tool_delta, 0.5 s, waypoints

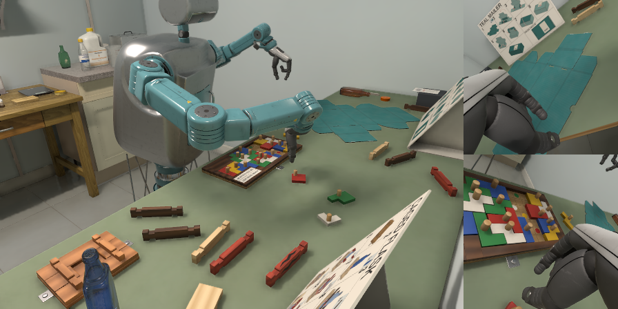R 180 464 944, 0 100 -1, 3 1 100, 12, tips 15 27 124, 15 66 126, 6 44 74. L 225 336 1519, 0 100 0, -95 0 32, 12, tips 15 -27 125, 15 -66 126, 6 -44 74. Base. Camera 1310, -1 43 90, 100 3 0

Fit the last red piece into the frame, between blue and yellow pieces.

R488470512500500500500t500500500i500500500m500500500 L500500500500500500501t500500500i500500500m500500500
